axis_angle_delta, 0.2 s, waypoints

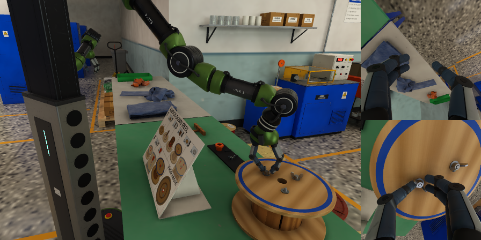R 157 -777 964, 1 -24 -97, 4 -97 24, 16, tips 0 -18 146, 12 16 146, -12 16 147. L 365 421 1157, 21 15 -97, -20 97 11, 46, tips 0 32 146, 12 -31 146, -12 -31 146. Base. Camera -558 -888 1385, 78 51 -36, 55 -83 1

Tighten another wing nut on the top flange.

right position: -0.2 -0.3 0.0; rotation: 0.01 -0.01 -1.00 64.8; gripper: 1.4; thumb: 0.0 0.2 -0.1; index: 0.0 0.1 0.0; middle: 0.0 0.0 0.0
left position: 0.1 0.0 0.0; rotation: -0.88 0.47 -0.03 0.1; gripper: 4.6; index: 0.0 0.0 0.0; middle: 0.0 0.0 0.0
base: 0.0 0.0 0.0
